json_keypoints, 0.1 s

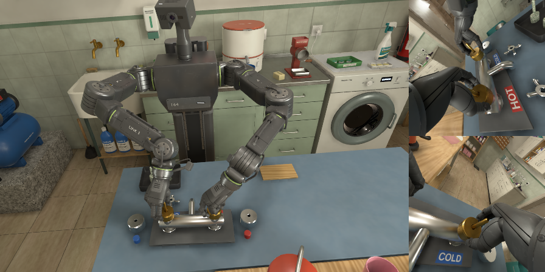R 614 -82 90, 0 0 -100, 94 -35 1, 33, tips 13 16 104, 17 64 105, 4 58 104, -9 36 47, -18 35 43. L 620 75 91, 0 0 -100, -31 95 0, 37, tips 16 -13 104, 19 -63 105, 4 -62 105, -9 -36 47, -18 -35 43. Base. Camera 1136 67 735, -82 -1 -57, 3 100 -6
{"right": {"points": [613.5, -81.9, 209.9, 589.2, -73.1, 89.8, 638.7, -91.8, 90.1], "thumb": [12.9, 15.5, 104.0], "index": [16.8, 64.1, 105.0], "middle": [3.5, 57.9, 104.0], "ring": [-8.6, 35.8, 47.2], "little": [-18.2, 34.8, 42.5]}, "left": {"points": [619.9, 74.7, 211.1, 611.1, 102.1, 91.1, 629.0, 48.2, 91.0], "thumb": [16.3, -13.3, 104.5], "index": [19.2, -63.0, 105.2], "middle": [4.4, -62.4, 105.0], "ring": [-8.5, -36.4, 47.0], "little": [-18.3, -35.4, 43.0]}, "base": [0.0, 0.0, 0.000]}

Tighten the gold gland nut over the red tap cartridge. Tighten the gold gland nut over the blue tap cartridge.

{"right": {"points": [614.7, -78.0, 210.1, 597.3, -71.3, 90.0, 633.0, -85.0, 90.2], "thumb": [23.0, 41.6, 94.9], "index": [16.9, 48.5, 101.5], "middle": [4.1, 51.9, 102.0], "ring": [-8.9, 35.2, 47.0], "little": [-17.8, 34.8, 42.4]}, "left": {"points": [620.5, 75.3, 210.4, 614.2, 95.6, 90.5, 626.8, 55.7, 90.3], "thumb": [10.3, -50.4, 90.5], "index": [18.0, -43.5, 100.1], "middle": [4.7, -45.9, 98.8], "ring": [-8.6, -36.7, 46.8], "little": [-18.0, -35.5, 43.1]}, "base": [0.0, -0.1, 0.000]}
